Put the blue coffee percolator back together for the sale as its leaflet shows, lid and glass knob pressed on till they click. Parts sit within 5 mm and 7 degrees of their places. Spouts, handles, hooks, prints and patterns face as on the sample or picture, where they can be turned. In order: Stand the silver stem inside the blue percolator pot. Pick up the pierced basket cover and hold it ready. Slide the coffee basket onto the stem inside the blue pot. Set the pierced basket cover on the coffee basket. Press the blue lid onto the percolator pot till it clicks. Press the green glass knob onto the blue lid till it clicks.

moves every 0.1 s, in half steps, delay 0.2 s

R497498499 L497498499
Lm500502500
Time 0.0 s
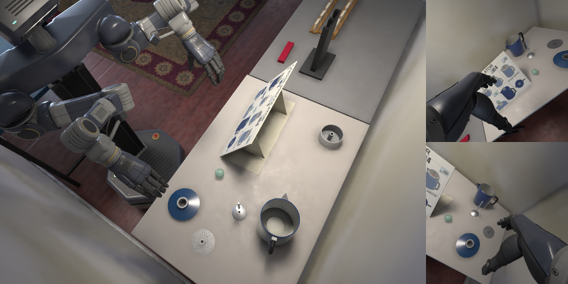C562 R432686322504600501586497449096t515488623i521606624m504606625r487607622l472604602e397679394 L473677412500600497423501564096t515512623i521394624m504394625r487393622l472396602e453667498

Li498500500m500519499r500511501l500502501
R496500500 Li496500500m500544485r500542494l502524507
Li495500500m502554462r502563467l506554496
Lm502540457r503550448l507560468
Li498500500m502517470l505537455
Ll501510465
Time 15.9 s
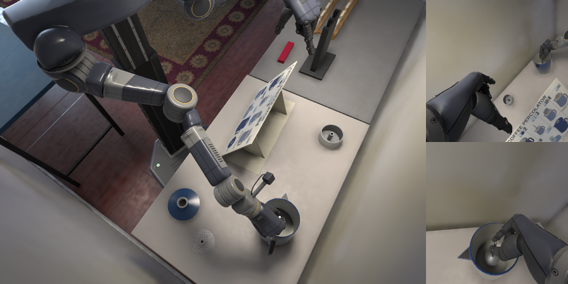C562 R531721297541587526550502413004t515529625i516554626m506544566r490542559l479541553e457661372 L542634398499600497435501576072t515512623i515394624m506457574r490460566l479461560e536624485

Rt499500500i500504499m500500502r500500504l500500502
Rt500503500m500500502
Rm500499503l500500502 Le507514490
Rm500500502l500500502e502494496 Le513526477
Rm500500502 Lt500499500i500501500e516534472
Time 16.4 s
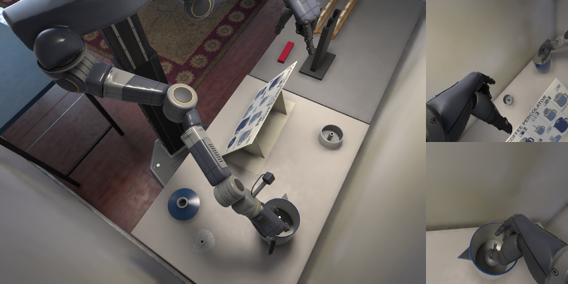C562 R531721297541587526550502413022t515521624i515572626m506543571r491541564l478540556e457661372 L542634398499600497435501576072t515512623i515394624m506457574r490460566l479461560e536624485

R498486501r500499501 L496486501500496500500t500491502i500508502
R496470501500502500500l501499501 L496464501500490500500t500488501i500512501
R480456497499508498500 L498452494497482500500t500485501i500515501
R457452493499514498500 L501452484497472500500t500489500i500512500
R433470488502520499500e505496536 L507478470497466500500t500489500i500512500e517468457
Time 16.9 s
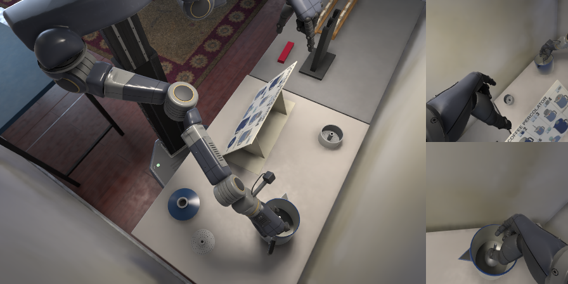C562 R531718297541587526549502413019t515523624i515571626m506543574r491540566l478540559e458660373 L542631398499600497432501574060t515504625i515403625m506457574r490460566l479461560e539626480

R415500482500524497500e498508534 L515520453497464500500t500488500i500512500
R409524480499526498500 L521554439496464501500t500489500i500512500
R407532481500526500500 L523570435494464499500t500490500i500510500
R407534484502526499500 L521576436496464498500t500492500i500505500e514510446
R408538485500526497500 L520580437496466498500t500499499i500504499e509496450
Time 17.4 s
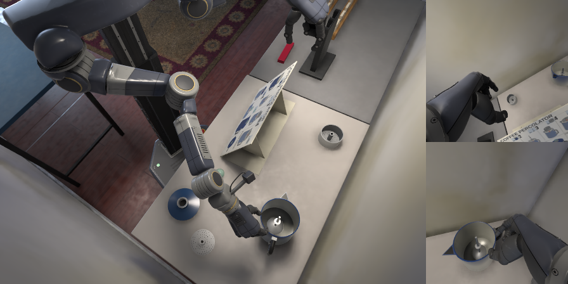C562 R513714293547587516531501405019t515523624i515571626m506543574r491540566l479539559e458661383 L546631387500600494413503549031t515486625i515423626m506457574r490460566l479461560e542619469

R410542488499526498500 L521582439494468499500t501489498i501515497m500500498r500500498l500500498e507496450
R413544489499526498500 L525584443494466499500t500498500i500503500m500500501r499500500l501500500e508514441
R414548490500524497500 L528588451494466499500t501488498i501509498m500500499r500500498l500500499e507532437
R416552489500524497500 L532592460496464498500t499503501i499493502m500500501r500500501l500500501e506542445
R418556492500526500500 L535594470497464500500i499494501e502544450
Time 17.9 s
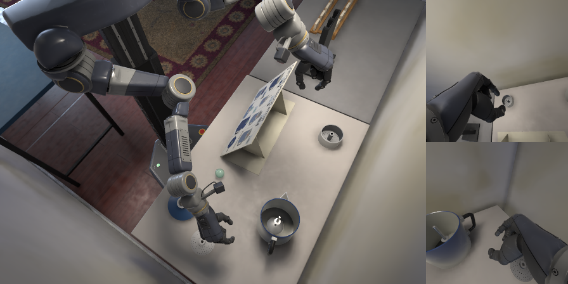C562 R488725288551586503506500400019t515523624i515571626m506543574r491540566l479539559e453670389 L553654370503599490402504518013t516474624i516437624m506457573r490460565l479461559e545621454

R420558494500526500500 L537594482496464501500e501548459
R431558495499522498500e490516500 L541594494494464499500e497552470
R444560495499520498500e478524497 L542594503494464499500e495552476
R462558496500514500500e472528496 L544592514496464498500e495550484
R480554500500508500500e481522492 L547590525496464498500e492550493
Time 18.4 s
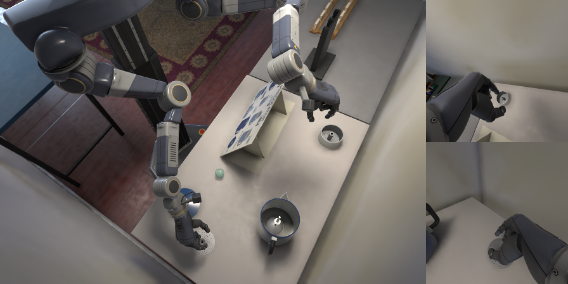C562 R467741285552585491483500401019t515523624i515571626m506543574r491540566l479539559e447678391 L564680362506599488402504483019t515477625i515430625m506457574r490460566l478461560e546633442

R493542500e490512490 L547586532496466501500e492554499
R498528501500502500500e493508490 L546582540496468501500e488556504
R500514503500502500500 L547580545496468498500e488550504
R498506501 L547582545496468498500e487544500
L546582543497468500500e487540493
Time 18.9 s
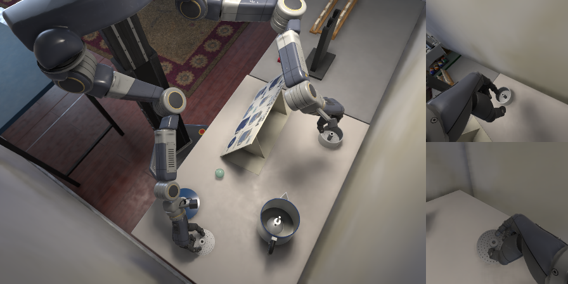C562 R462754285551585487475500403019t515523624i515571626m506543574r491540566l479539559e442684390 L578706369510599487413503451019t515477625i515430625m506457574r490460566l478461560e543648441

L543582543497470500500e486538485
L539582538497472500500e482536483
L536580533497474500500e480534475
L524572525497480500500e481530469
Ri500500499 L510562513499488498500
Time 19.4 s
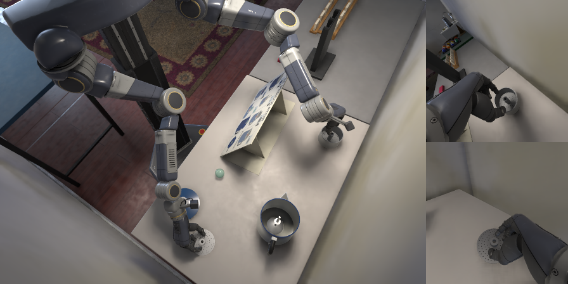C562 R462754285551585486474500403019t515522624i515571626m506543574r491540566l479539559e442684390 L591729381514598488431501428019t515477625i515430625m506457574r490460566l478461560e539659439

L501546504499494498500
L498530501499496498500
L497516500
Ri500500501
hold
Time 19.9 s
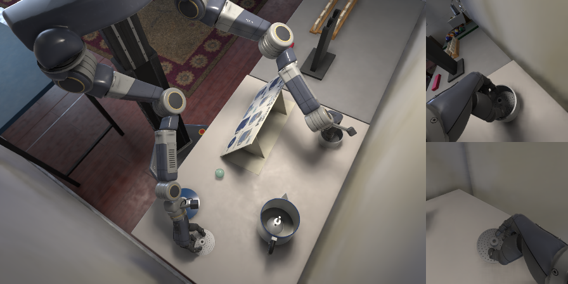C562 R462754285551585487475500403019t515523624i515571625m506543574r491540566l479539559e442684390 L595745385516598488440500420019t515477625i515430625m506457574r490460566l478461560e535666433

hold
L498498501
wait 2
L496498501
Ri499499499 Lt500493500i500505500
L496500501
L497502502t500494500i500505500
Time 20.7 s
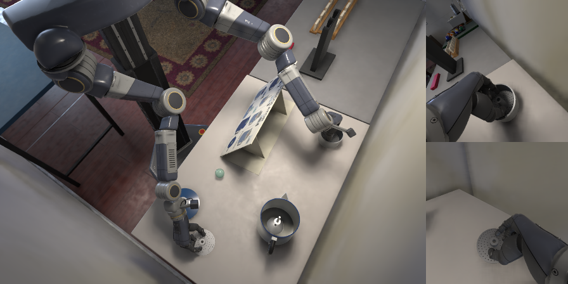C562 R462754285551585486475500403019t515523624i515571626m506543574r491540566l479539559e442684390 L595746384516598488440500420019t515477625i515430625m506457574r490460566l478461560e535666432

Ri500501500 Lt500495500i500505500
L496496501t500495500i500505500
L497494500t500495500i500505500
Lt500495500i500506500
Rt499500501 Lt500498499i500503499
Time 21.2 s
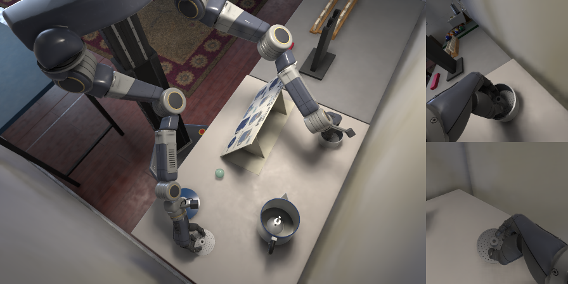C562 R462754285551585487475500403019t515523624i515571625m506543574r491540566l479539559e442684390 L595747385516598488440500420006t515468625i516437626m506457574r490460566l478461560e534667432

Lt501494498i501506498m500500499r500500498l501500499
Lt501492497i501507497m500500497r500500497l501500497
Lt501491498i501507498r500500497
L494496502m500500497r500500497l501500497
Lm500500497r500500497
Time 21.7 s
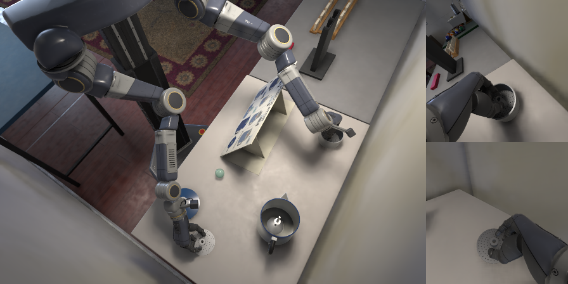C562 R462754285551585487475500403019t515523625i515571625m506543574r491540566l479539559e442684390 L595747385516598488440500420003t515466624i516440625m506457573r490460564l479461558e534666432

Li501508498m500500497r500500497l500500498
Rt499500499
Lm500500497r500499498l500499498
hold
L497484500
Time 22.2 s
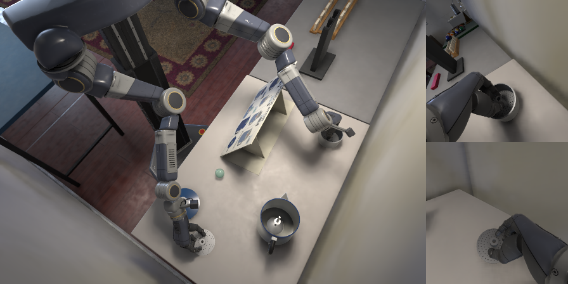C562 R462754285551585487475500403019t515523625i515571625m506543574r491540566l479539559e442684390 L595747385516598488440500420003t515466625i515440626m506456569r490460560l479461555e535667433

L496464501500502500500m500499498r500499499l500499499
L486446488500510500500
L468436464500520500500e517474512
L454436447500526500500m500500499r499499499e516470501
L447440437500528500500e510476493
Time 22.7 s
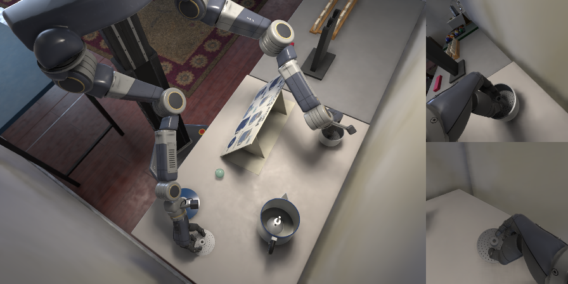C562 R462754285551585487475500403019t515523624i515571625m506543574r491540566l479539559e442684390 L594740384515598487437500422004t515466625i515440626m506455565r490459558l479459553e537664436

L440446432500530500500e505480484
L439450431500530500500e503482478
Rt499499501 L441452430500530500500e502480470
L440452428500530500500e500478467
L440454428500530500500e496478462
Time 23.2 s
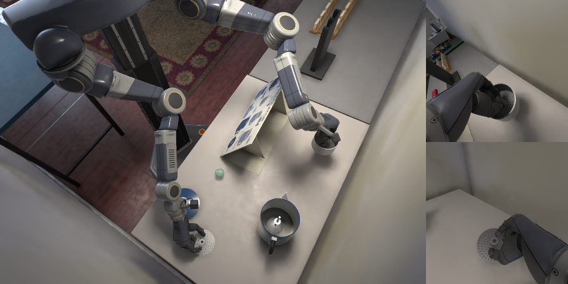C562 R462754285551585487475500403019t515523624i515571625m506543574r491540566l479539559e442684390 L579724366512598484418500442004t515466625i515440626m506455564r490458558l478459553e539658435

L440458428500530500500e494480459
L440460425500530500500e491480456
L439462424500530500500e487484454
L440464422500530500500e484482449
L442470421498532501500e482482451
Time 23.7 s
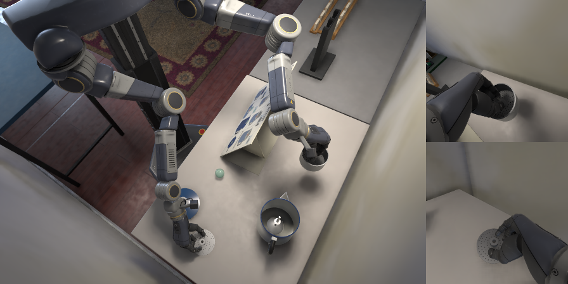C562 R462754285551585487475500403019t515523625i515571625m506543574r491540566l479539559e442684390 L563712346507598482405500468004t515466625i515440626m506455564r490458558l478459553e538652424

Rt499499499 L441472420498532501500e478482449
L441474420500530500500e471488446
L442476418500530500500e467486444
L442480418499530498500e464486447
L443484423499530498500e460490445
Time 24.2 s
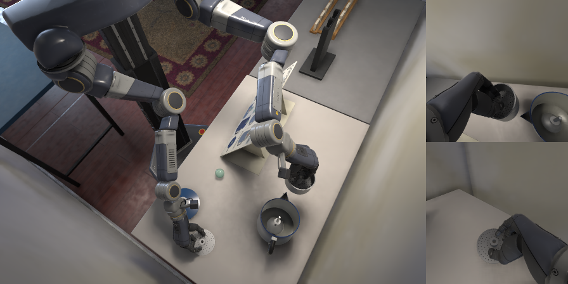C562 R462754285551585487475500403019t515522624i515571625m506543574r491540566l479539559e442684390 L546704323500598481400500497004t515466625i515440626m506455564r490458558l478459553e533647410

L447488427498528501500e459492450
L455496439498524501500
Rt500501500 L467508454499518498500
L480516475499512498500
Rt500501501 L491520492
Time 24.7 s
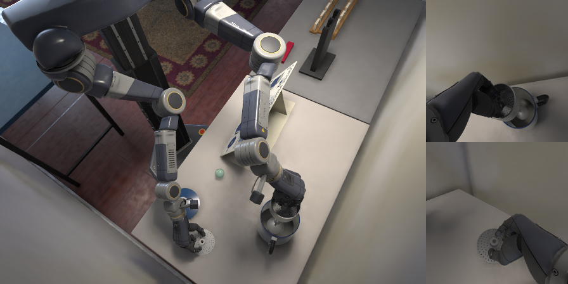C562 R462754285551585487475500403020t515522624i515571625m506543574r491540566l479539559e442684390 L532701302495598481403500524004t515466625i515440626m506455564r490458558l478459553e522644396

Rt500501500 L498516501498502501500
Rt500503500i501496500m500500498r499501498l500500499
Rt499500500i500500501m500501500r499500500l500500501 L500500503
Rt499499500i500501500l500500501
Rm500500501
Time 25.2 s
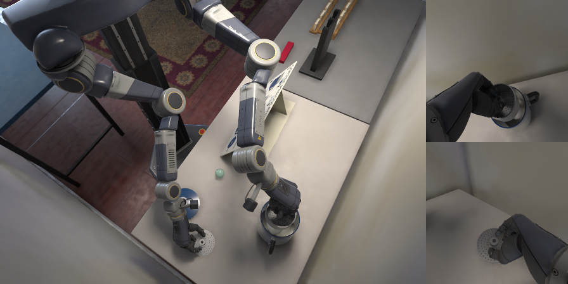C562 R462754285551585487475500403018t516524624i515570625m506543574r490540566l479539559e442684390 L529705298494598481405500530004t515466625i515440626m506455564r490458558l478459553e519646394

Rt499498500
hold
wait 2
L500498503
hold
L500498503
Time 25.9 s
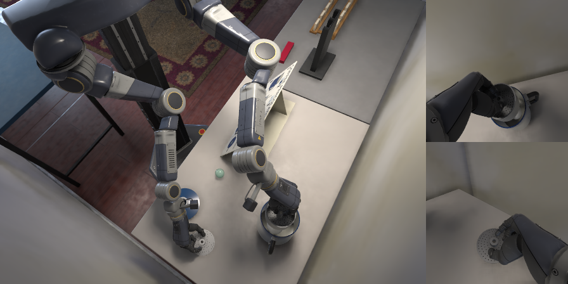C562 R462754285551585487475500403020t515523624i515571625m506543574r490540566l479539560e442684390 L529705298494598481405500530004t515466625i515440626m506455564r490458558l478459553e519647394

hold
hold
L500508500499500498500
Rt499499501 L500518500
L498520501500500497500
L501516502
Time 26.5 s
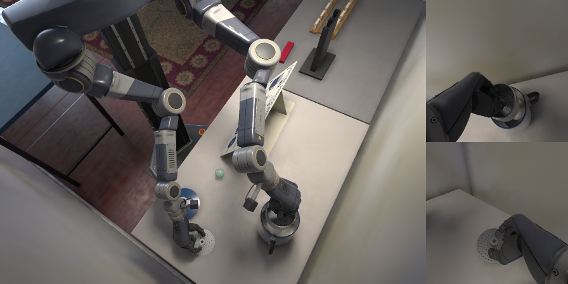C562 R462754285551585487475500403020t515523624i515571625m506543574r490540566l479539560e442684390 L530706298494598481405500530004t515466625i515440626m506455564r490458558l478459553e519647394

L501524502
L500534503
L498540504
L498542501e486514495
Rt499500499 L498542501
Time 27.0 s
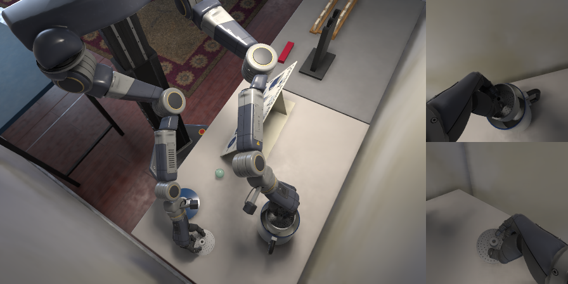C562 R462754284551585487474500403020t515522625i515571625m506543574r490540566l479539560e442684390 L530714298495598481405501530004t515466625i515440626m506455564r490458558l478459553e517651394

L498534501
L497526502
L498518504
L500508503
hold
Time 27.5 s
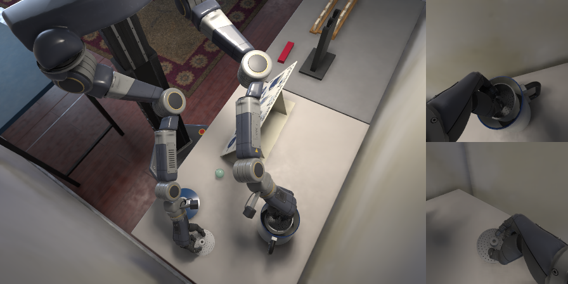C562 R462754284551585487475500403019t515523624i515571625m506543574r490540566l479539560e442684390 L530724298495598481405501530004t515466625i515440626m506455564r490458558l478459553e514655393

hold
R500504500t499503500i500497500 L498496501t500494498i501506498
R500506500t500504500i500496500 L498494501t500498499i500502499
L498492501t500501500i500499500
Rt499504500i500496500 L498492501t501502500i500498500
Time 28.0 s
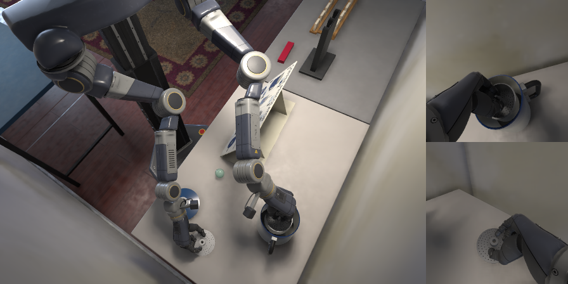C562 R462755284551585487475500403018t516523624i515570625m506543574r490540566l479539560e442684390 L530725298496598481405502530004t515466625i515440626m506455564r490458558l478459553e513655393

L500478503498500501500t500503500i499497500
Rt499504500i500496500 L500458503496500501500t500504500i499496500
R500506503t498504500i499496500 L502434506493498500500t500511500i500489500m500500502r500500502l500502502e531472514
Rt498504500i499496500 L505420516491498502500t500518500i500483500m500503505l500501504e543466523
Rt498499500i500495500 L518424539488496504500t500523500i500477500r500501506
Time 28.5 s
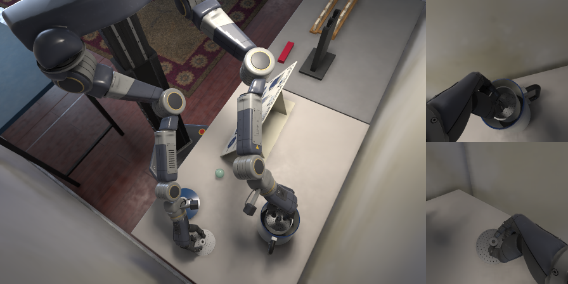C562 R462755284551585486474500403012t517528624i516566625m507543574r490540566l479539560e441684390 L530718298495598478404502530011t515471625i515435626m506455564r490458558l478459553e516654394

Ri501494500 L530438562484494505500i500484500m500500506l500500503
Ri501493500 L538454579482494506500m500499505r500501504
Ri500492500 L541464587480494507500r500500502l501500502e562506606
Ri500492499 L543470588479494506500r500500502e551504609
Ri501491499 L543474588481494505500e538512612
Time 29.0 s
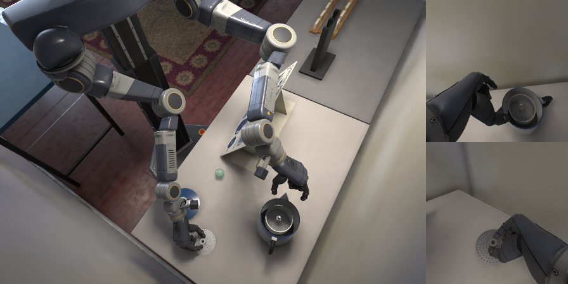C562 R462755284551585486474499403011t516526625i516563626m506543574r490540566l479539560e441684390 L536702311493594466403502525046t515494625i515411626m506457572r490459564l478460557e533649411

Rt499504499i500494498 L540474588481494505500m500500501l500501501e525518614
Rt499509498i501491497m500500498r500501498l500500498 L540472585479494506500e515516615
Rt499513497i501489496m500500497r500500497 L538476579482496506500e505514608
Rt500511498m500500497l501500497 L535478572484496505500e496512594
Rt500511498m500500497r500500497 L528480559485496504500e491510577
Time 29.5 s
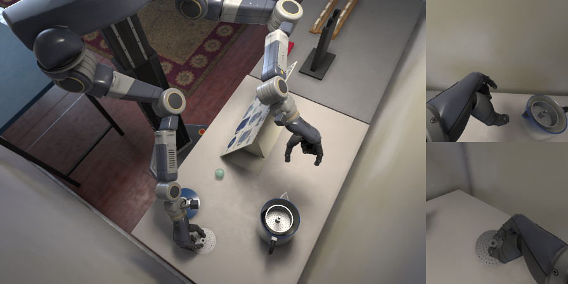C562 R462754284551585486474500403010t516526625i516558626m506543573r490540565l479539559e441684389 L550693337491584446402501518047t515496625i515411626m506457574r490459566l478461559e543652443

Rm500500497r500500497l501501497 L521486547490496503500l501500500e489508561
L514490532494498502500
Rm500500497r500500497l500500498 L507492520496498501500
Rm500500497l500500498 L503496510
Rm500500497r500501497l500500498
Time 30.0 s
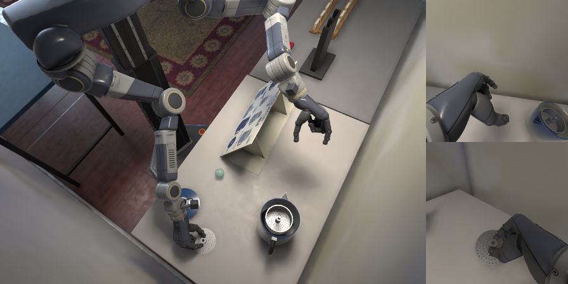C562 R462754284551585486475500403009t516526625i516558626m507544569r490540561l479540555e441684389 L556689350490577437401500515047t515496625i515411626m506457574r490459566l479461559e540655464

hold
Rm500500497r500501498l500501498
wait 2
Rm500501499r500501499l500501499
hold
L496498498
Rr500501499 L495498496
hold
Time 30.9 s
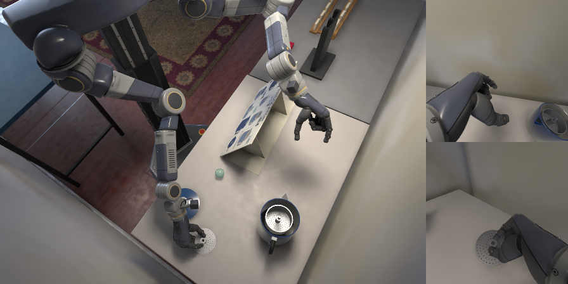C562 R462754284551585486475500403010t516526625i516558626m507545563r490542557l478542551e441684389 L557688351491577437401500515047t515496625i515411626m506457574r490459566l479461559e540655465

hold
hold
R498488501
R504466502500498500500
R524440505500492500500t500509498i502491497
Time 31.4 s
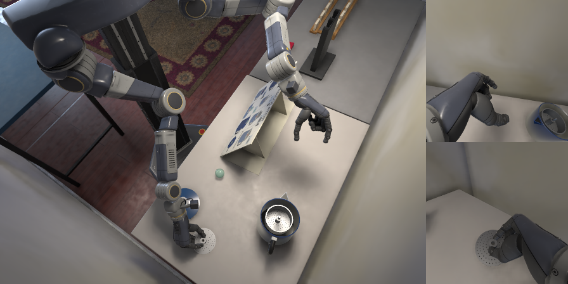C562 R462754285551585487475500403010t516526625i516558626m507545563r490542556l478542551e441684389 L557688350491577437401500515047t515496625i515411626m506457574r490459566l479461559e540655465

R545424509500488500500t499507498i501494498m500500501r500500501l501500501
R557418512500486500500t499506498m500499503r500500503l501499502
R563420512500486500500t500507498m500499504r500499503l501499503
R565424513500484500500t501507499r500499503 L497500500
R570426512500484500500
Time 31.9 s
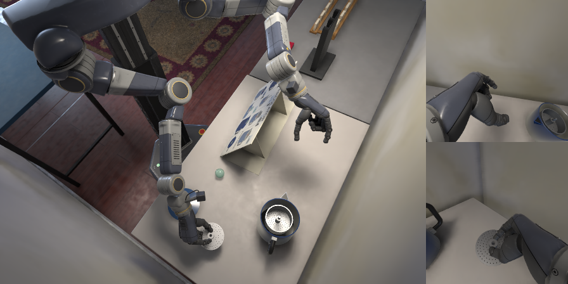C562 R473736287552585491484500401010t515526624i516558626m507544565r490542558l479541552e449676392 L557688350491577437401500515047t515496625i515411626m506457574r490459566l479461559e540655465

R573430512500484497500
R577436514500484497500e528448496
R581444516500484500500
R586450517500482500500
R589462517500482500500
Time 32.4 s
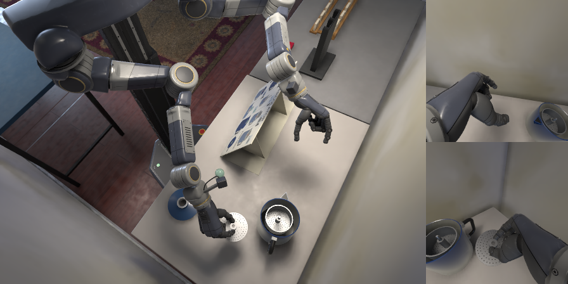C562 R494717291553585500499500400010t515526625i516558626m507544567r490541560l479541554e457661393 L557688350491577437401500515047t515496625i515411626m506457574r490459566l479461559e540655465

R592476518500484500500
R591486516499486498500e510474477
R582492515500488497500
R565500513500488497500
R549508511499490498500
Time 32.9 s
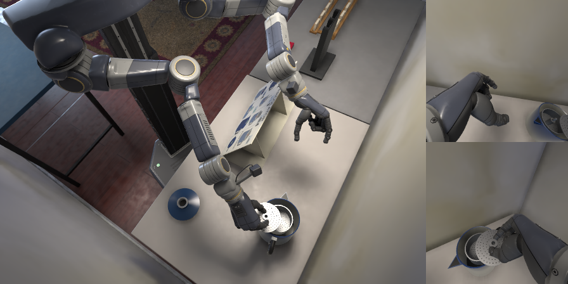C562 R520710296552585508514500401010t515526625i516558626m507544567r490541560l479541554e461652390 L557688350491577437401500515047t515496625i515411626m506457574r490459566l479461559e540655465

R525516506
R505518504500498500500
R496512501
hold
R497500500
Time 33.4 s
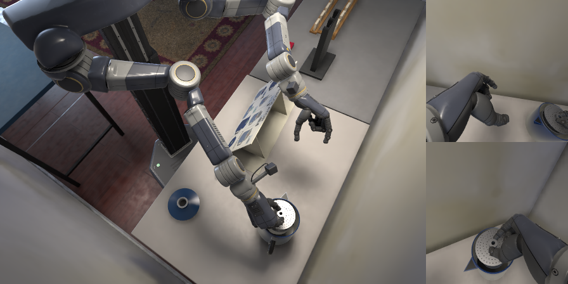C562 R529714298552585511521500402010t515526625i516558626m507544567r490541560l479541554e461652385 L557688350491577437401500515047t515496625i515411626m506457574r490459566l479461559e540655465

hold
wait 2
R495504496
R495510494
R495514494
R496514498
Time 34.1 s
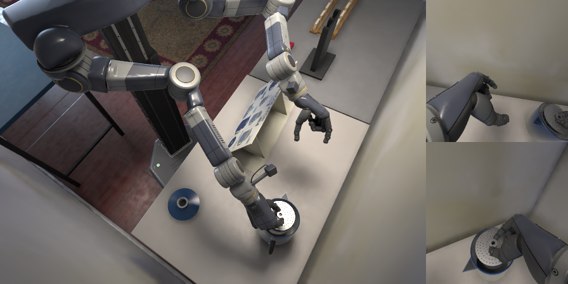C562 R529715297552585511521500402010t515526625i516558626m507544567r490541560l479541554e461653384 L557688350491577437401500515047t515496625i515411626m506457574r490459566l479461559e540655465

R497514500502500499500
R497516502
R496516501
R496514501
R497508500
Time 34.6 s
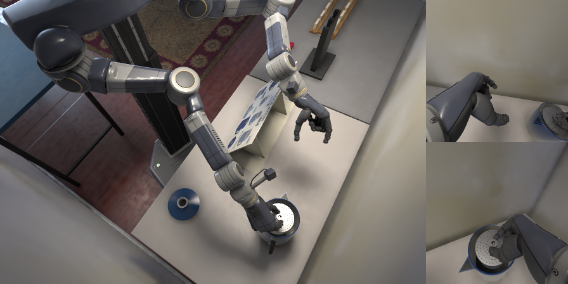C562 R529719296552584512521501402010t515526625i516558626m507544567r490541560l479541554e460655382 L557688350491577437401500515047t515496625i515411626m506457574r490459566l479461559e540655465

hold
hold
R496498501t501505499i501495499m500500501l500500501
R496494501t500502500i500498500l500500501
R497492500t500499500i500501500m500500499l500500499
R498490501t500498500i500502500m500500499l500500499
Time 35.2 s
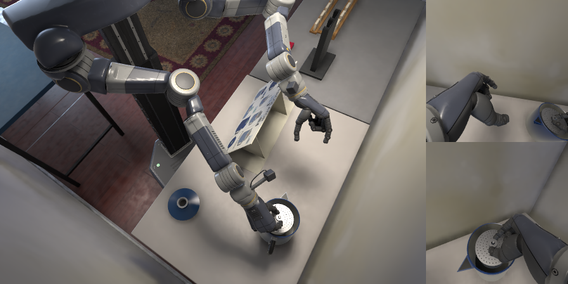C562 R529721296552585512521501402010t516526625i516559626m507544567r490541560l479541554e460657382 L557688350491577437401500515047t515496625i515411626m506457574r490459566l479461559e540655465

R497476500t500497499i500503499e506484501
R491464502500498500500t500496500i499504500e508478507
R459468506502494499500t500490500i499515499m500500502r500500502l500500502
R427478510502490496500t500483500i500521499m500501504r500500503l500500503
R409494512502486493500t500488500i500517499r500500503
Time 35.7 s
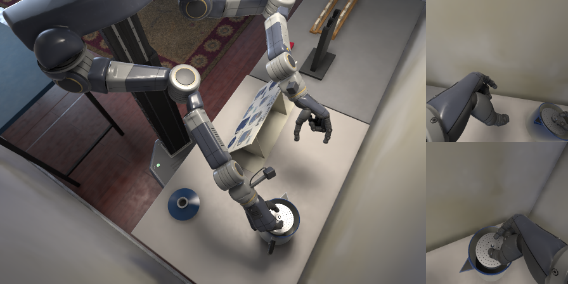C562 R528715297552584512522501402016t515522625i515563626m507544567r490541560l478541554e461654383 L557688350491577437401500515047t515496625i515411626m506457574r490459566l479461559e540655465

R403506512502486493500t500496500m499500505
R400514511502486496500t500502500r500500502l500500502
R403518514502486496500e484536499
R404522516504486495500r500500502e484536495
R405524518504488495500r500499502l501498502e480540490
